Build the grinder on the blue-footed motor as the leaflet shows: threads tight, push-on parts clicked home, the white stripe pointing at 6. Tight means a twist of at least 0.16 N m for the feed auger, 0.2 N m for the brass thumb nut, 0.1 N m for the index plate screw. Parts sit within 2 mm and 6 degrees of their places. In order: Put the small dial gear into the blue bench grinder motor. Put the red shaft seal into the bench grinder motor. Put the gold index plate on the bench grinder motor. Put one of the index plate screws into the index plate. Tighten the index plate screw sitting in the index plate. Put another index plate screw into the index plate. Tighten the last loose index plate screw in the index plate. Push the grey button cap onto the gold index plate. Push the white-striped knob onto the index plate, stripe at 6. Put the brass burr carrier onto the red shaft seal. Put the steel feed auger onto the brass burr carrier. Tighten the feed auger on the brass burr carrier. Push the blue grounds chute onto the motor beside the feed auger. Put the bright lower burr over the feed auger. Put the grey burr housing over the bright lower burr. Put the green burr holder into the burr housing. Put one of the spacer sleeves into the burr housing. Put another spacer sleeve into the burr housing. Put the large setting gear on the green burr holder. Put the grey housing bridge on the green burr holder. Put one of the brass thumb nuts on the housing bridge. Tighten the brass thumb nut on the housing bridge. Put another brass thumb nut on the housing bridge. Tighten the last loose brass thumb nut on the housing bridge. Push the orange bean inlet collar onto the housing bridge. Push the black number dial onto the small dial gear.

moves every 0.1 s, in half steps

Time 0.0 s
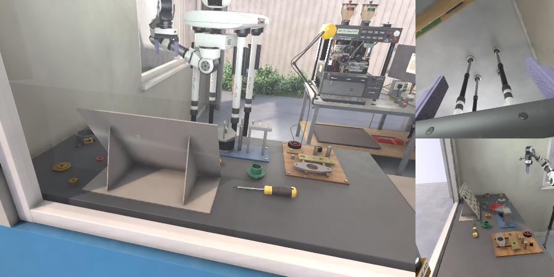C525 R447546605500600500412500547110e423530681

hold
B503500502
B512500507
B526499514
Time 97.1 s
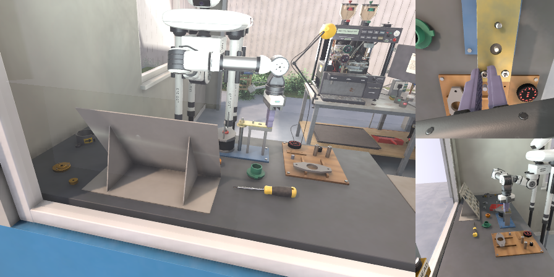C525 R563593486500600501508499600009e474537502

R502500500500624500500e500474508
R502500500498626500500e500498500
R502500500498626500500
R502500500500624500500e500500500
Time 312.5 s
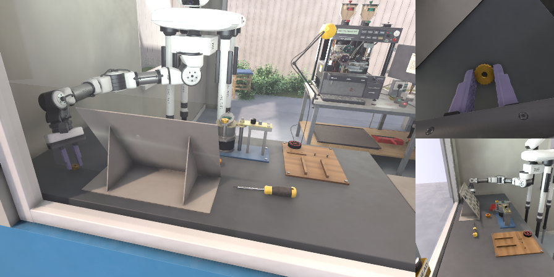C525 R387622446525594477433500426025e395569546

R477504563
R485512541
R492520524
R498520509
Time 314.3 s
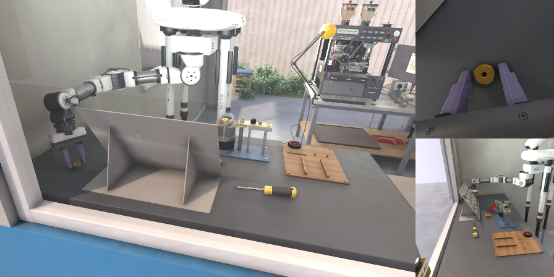C525 R384626454517597485433500426039e393568552

R500500500521500523500
R500500500518500521500
R500500500515500515500
R500502500510500510500
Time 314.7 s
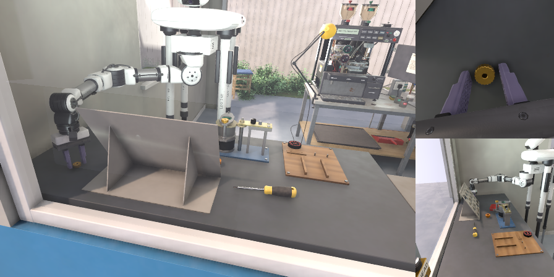C525 R385626454503600497433500425039e395563545

R498500500505500507500
hold
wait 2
R500500500500500500470
hold
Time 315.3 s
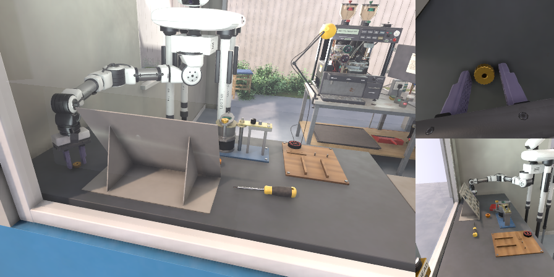C525 R384626454500600500433500425039e396562544

R500502500
hold
hold
hold
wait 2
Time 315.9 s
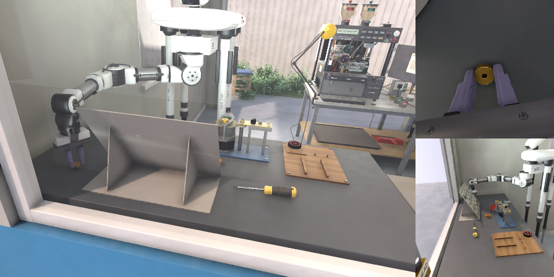C525 R384626454500600500433500425025e396562544

R500478500
R500450500
R502412500
R507390503500496500500
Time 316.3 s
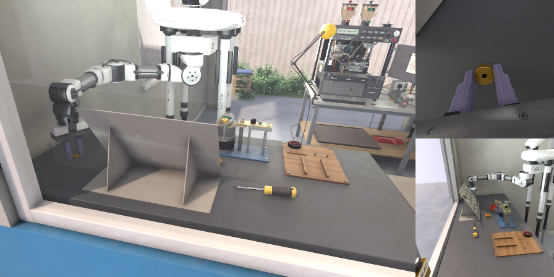C525 R385614454500600499433499425025e396558544

R518390507500476500500
R533406514502452500500
R551436521502428500500
R564458527500412500500
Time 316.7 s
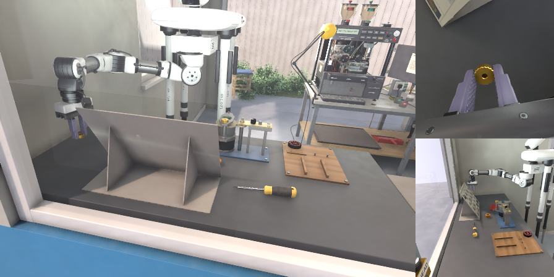C525 R392597457499600500466500406025e396548547

R569478530500404498500
R571486529502402498500e492506522
R570492527502402500500
R570494527500402500500
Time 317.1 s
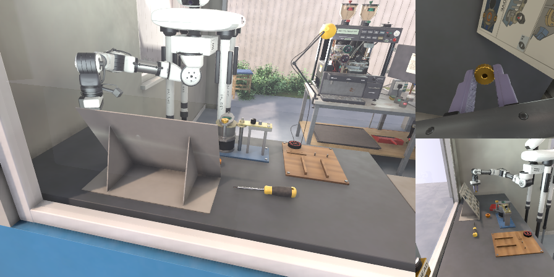C525 R407594463499600500534500406025e394548552

R569492530500402500500
R569494530500400498500
R571494529500400500500
R571494529502402500500
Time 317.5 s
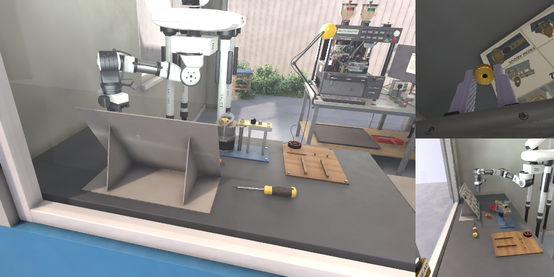C525 R421593470500600499587500451025e393549555

R571492529502402500500e502486502
R571492529502402498500e503482504
R571492529500402500500
R571492529500400500500
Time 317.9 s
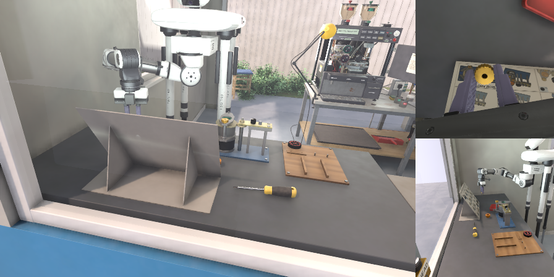C525 R436591476499600500598501518025e394546555

R570492527500400500500e504496489
R570492527500402498500e507480493
R571492529500402498500
R571492529500402500500
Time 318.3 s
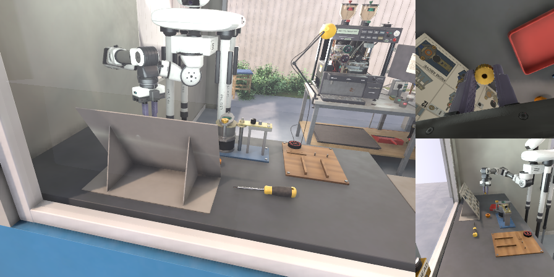C525 R450590482500600499563500577025e395545553

R571492529502402500500e507508472
R570492527502402500500e512482477
R571492529500400500500e515484473
R571492529500400500500
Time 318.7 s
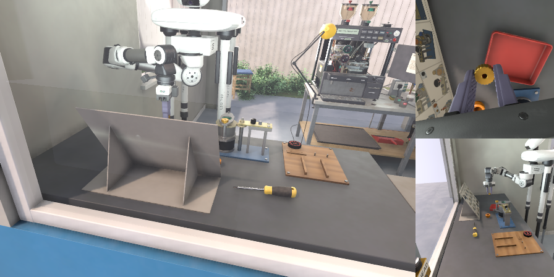C525 R464588488500600500498500600025e397543548

R569492530500402500500e515508461
R569494530502402500500e520484466
R571492529500402500500e523486461
R571492529500402500500e527502450
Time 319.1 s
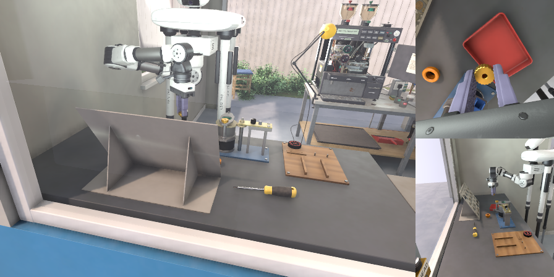C525 R479587494499600500434500575025e401542540

R571494529502400500500e528508446
R570494527502400500500e532482455
R571492529500402500500e536486453
R571492529500402498500e541502445
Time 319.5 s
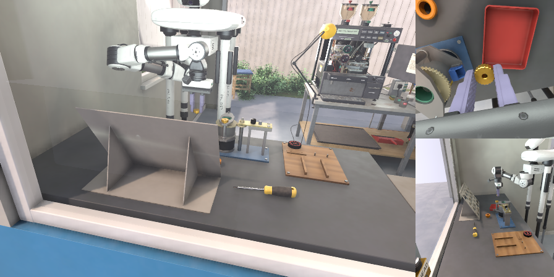C525 R491585499499600500403499523025e407541529

R571492529500402498500e546510440
R571492529500402500500e549486448
R571492531500402500500e557488446
R571492529500402500500e560504442
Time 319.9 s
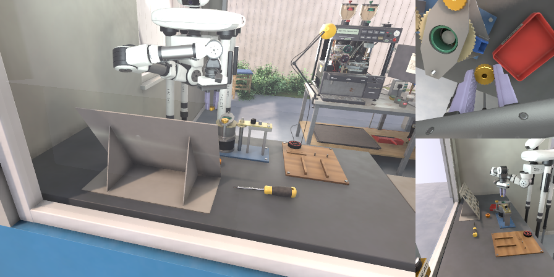C525 R507584506500600500415500448025e417540518

R571494529500400500500e565520437
R568494528500402500500e570518440
R564492527500412500500
R555494522500424500500
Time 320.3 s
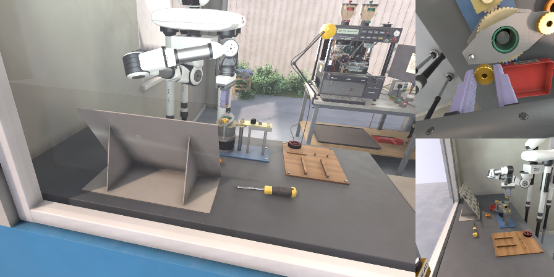C525 R519582511500600500459500409025e431543506

R538504515500446500500
R522512510500468500500
R509514504500486498500
R504512501
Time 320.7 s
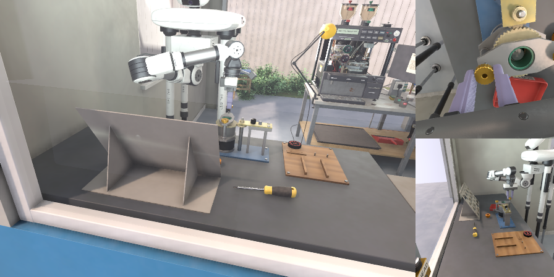C525 R525584513500600500485500401025e438546501

R500506500
R500502500500500500500
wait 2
R500502500
R498504500
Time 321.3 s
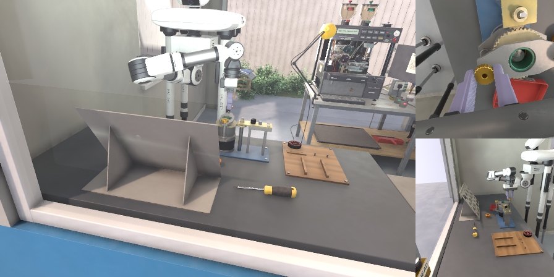C525 R525585513500600500485500401025e437547501

R498508500
R498510500
R500510500
R500510500
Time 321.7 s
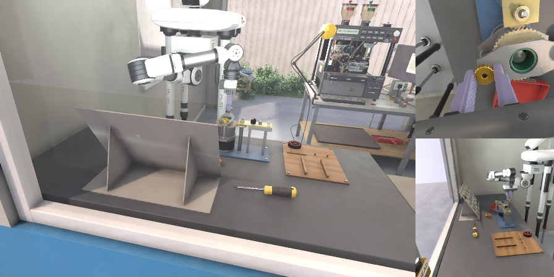C525 R525587513500600500485500401025e437548501

R500508500
R500508500
hold
hold
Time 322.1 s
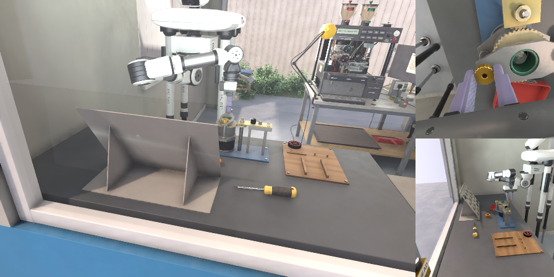C525 R525588513500600500485500401025e437549501

R500500500
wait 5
R502500502500548500500
R502500502500596500500
R502500502502622500500
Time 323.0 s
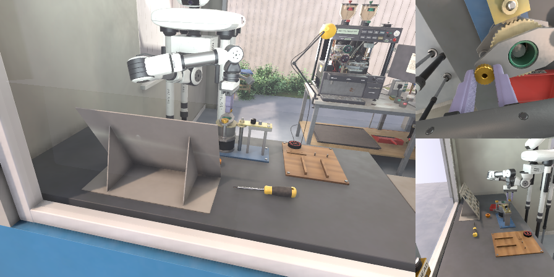C525 R525588513500600499455500411025e436545502

R502500502502624500500
R502500502500624500500e493436526
R502500502500624500500e494444523
R502500502502624500500e496472513
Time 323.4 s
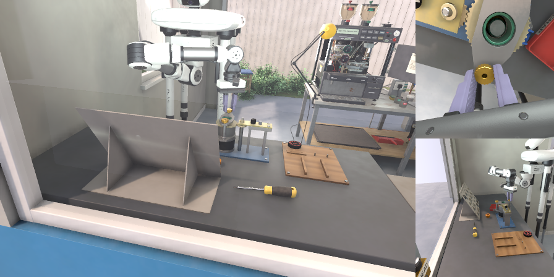C525 R525588513499600500403499477025e435533507

R502500502502624498500e500498502
R502500502500624498500e500504498
R502500502500624500500e501506496
R502500502500624498500e500506498
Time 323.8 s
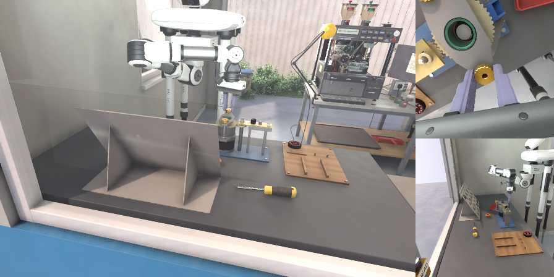C525 R525588513499600500420499560025e435532507

R502500502500624498500e498502500
R502500502502622498500e500502500
R502500502500622498500e498496502
R502500502500624498500e500504498
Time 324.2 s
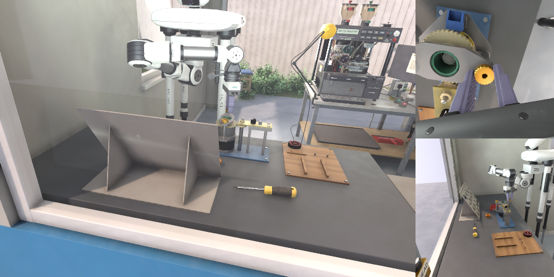C525 R525588513500600500483500599025e435532507

R502500502500624498500e498500500
R502500502500624498500e498500500
R500500502502624500500e500508498
R500500502502624500500e500504500
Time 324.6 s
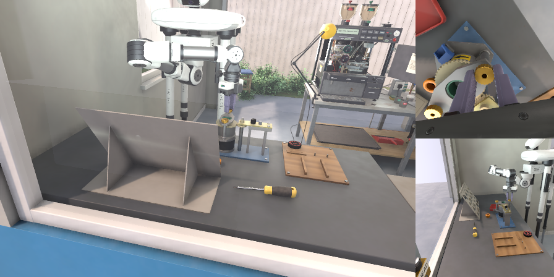C525 R525588513500600500573500568025e435533507

R500500502500624500500e500504498
R500500502500624498500e500502500
R500500502500624498500e498502500
R500500502502624498500e500500502
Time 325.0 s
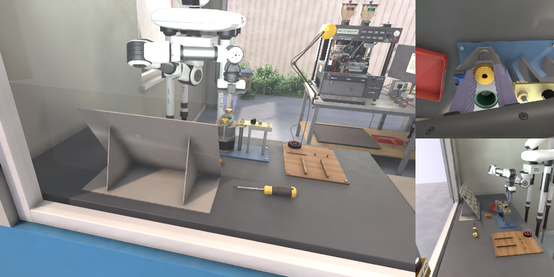C525 R525588513500600499599500488025e435532507

R502500502502624498500e499492504
R502500502502624498500e498476513
R502500502500616498500e499488506
R502500502500574500500
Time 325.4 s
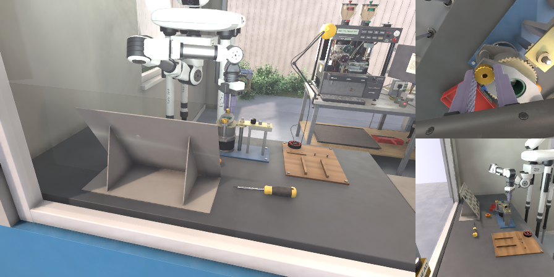C525 R525588513500600500556500417025e434529509

R502500502500530498500
hold
hold
R500500500500500500500
hold
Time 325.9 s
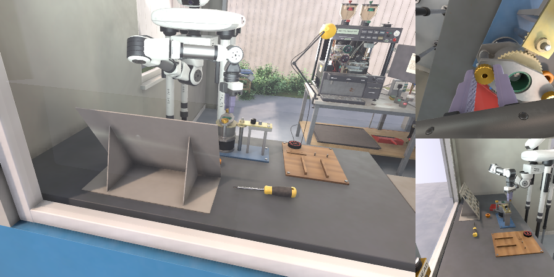C525 R525588513500600500543500410025e434529509

hold
hold
R502500502500486500510
R502500502500468500507
R502500502500434500500
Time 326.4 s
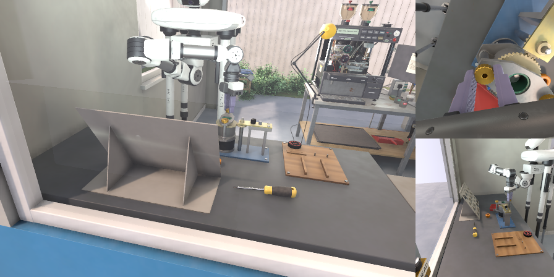C525 R525588513500600500549500413025e435530508

R502500502500400500500e503554475
R502500502502380500500
R500502500500376500500
R500500500500378500500
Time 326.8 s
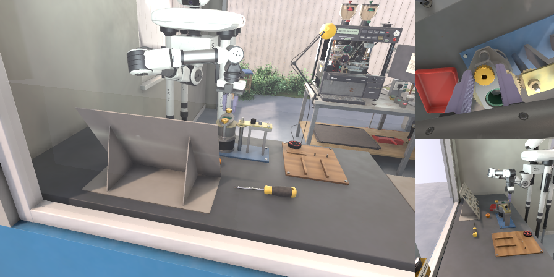C525 R525588513500600500597500474032e436541504

R500500500500378500500e504522491
R500500500500378500500e503512495
R500500500498378500500e500498500
R500500500500378500500e500500500
